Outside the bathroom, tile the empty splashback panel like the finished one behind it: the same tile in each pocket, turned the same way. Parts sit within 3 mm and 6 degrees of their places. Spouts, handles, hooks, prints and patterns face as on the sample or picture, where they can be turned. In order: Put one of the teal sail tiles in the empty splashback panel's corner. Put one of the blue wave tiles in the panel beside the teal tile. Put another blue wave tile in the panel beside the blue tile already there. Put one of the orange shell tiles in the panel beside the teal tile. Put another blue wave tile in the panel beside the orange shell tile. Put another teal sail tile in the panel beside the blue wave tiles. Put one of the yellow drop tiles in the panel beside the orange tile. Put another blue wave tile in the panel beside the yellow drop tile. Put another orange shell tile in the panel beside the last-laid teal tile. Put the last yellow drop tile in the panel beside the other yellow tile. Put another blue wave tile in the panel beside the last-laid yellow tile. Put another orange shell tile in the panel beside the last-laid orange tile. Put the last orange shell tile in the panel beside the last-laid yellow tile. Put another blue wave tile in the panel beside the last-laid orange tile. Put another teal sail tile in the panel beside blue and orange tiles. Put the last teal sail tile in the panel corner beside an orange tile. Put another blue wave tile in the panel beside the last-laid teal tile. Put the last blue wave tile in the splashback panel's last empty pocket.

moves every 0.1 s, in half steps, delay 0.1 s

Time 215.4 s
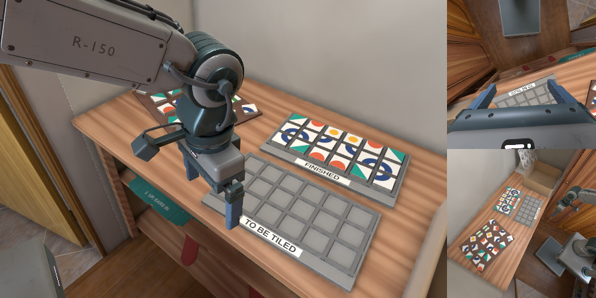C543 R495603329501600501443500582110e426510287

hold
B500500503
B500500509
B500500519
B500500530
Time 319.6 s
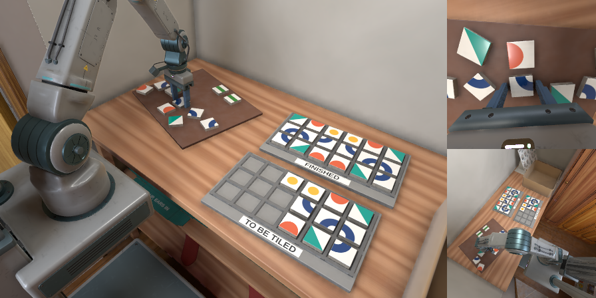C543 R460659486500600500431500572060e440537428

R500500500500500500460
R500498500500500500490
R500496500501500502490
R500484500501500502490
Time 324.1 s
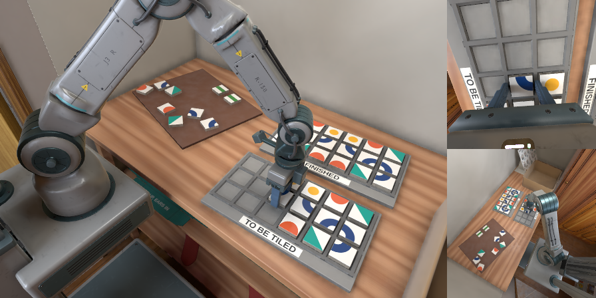C543 R538659375500600500559500581051e479536384

R497470503500498500500
R485458517500492500500
R468454537500482500500
R448464558500476500500
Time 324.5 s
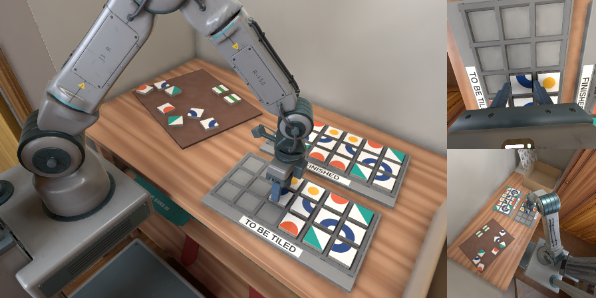C543 R537653377500600500557500582051e475533384

R434478575500472500509
R428490582501470502500
R426496582499468503500
R426498582498468501500
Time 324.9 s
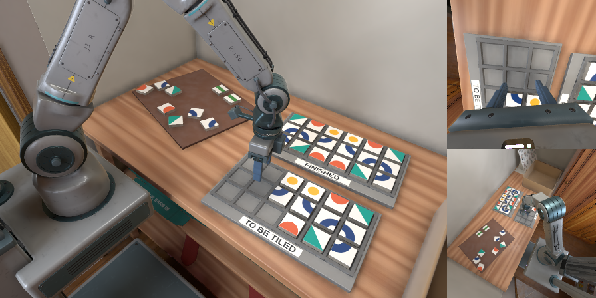C543 R524648391500600500540500592060e464526388

R427498584500470500500
R426498582500470500500
R426500582501470502500
R426498582501470502500
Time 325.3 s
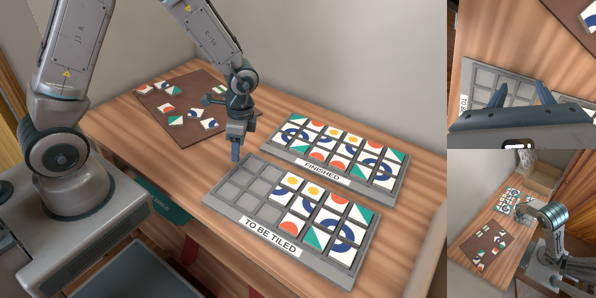C543 R506648411500600500515500599060e452521394

R428498582500470500500
R428498582500470500500
R427498584503470501500
R426500582501470502500
